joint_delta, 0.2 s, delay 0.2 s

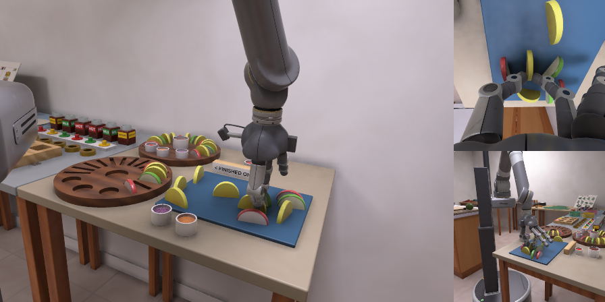R joints 80 42 2 112 0 25 -47, 182 -508 51, 8 -7 -99, 72 -68 10, 7, tips 0 -15 176, 30 124 157, 0 15 178, -30 124 157. Torso joints 870. Base. Camera -326 -196 333, 88 -38 -29, -38 -92 7

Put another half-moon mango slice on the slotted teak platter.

R495450496509487547493493t500503499i500490507m500495499r500490507 B500500500
